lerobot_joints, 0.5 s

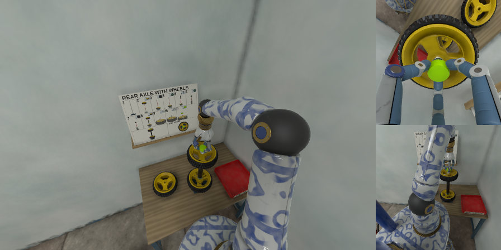R joints 17 24 34 98 -15 63 -8, 510 72 1021, 0 0 -100, 87 50 -1, 31, tips 0 -23 145, 20 11 146, -21 12 146. Torso joints 537. Base. Camera 26 151 1573, 78 0 -63, 0 -100 0
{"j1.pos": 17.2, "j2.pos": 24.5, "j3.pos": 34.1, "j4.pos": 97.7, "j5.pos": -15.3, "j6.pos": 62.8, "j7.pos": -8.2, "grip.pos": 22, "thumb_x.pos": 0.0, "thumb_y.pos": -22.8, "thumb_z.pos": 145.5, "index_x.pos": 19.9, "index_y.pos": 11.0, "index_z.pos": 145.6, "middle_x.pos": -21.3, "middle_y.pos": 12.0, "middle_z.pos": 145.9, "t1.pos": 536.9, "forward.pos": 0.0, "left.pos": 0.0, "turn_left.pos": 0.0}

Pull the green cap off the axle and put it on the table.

{"j1.pos": 17.6, "j2.pos": 22.4, "j3.pos": 34.7, "j4.pos": 94.0, "j5.pos": -13.5, "j6.pos": 68.2, "j7.pos": -9.8, "grip.pos": 11, "thumb_x.pos": 0.0, "thumb_y.pos": -0.9, "thumb_z.pos": 134.9, "index_x.pos": -8.2, "index_y.pos": -4.6, "index_z.pos": 127.5, "middle_x.pos": 7.0, "middle_y.pos": -4.9, "middle_z.pos": 127.7, "t1.pos": 536.8, "forward.pos": 0.3, "left.pos": -0.1, "turn_left.pos": 0.0}
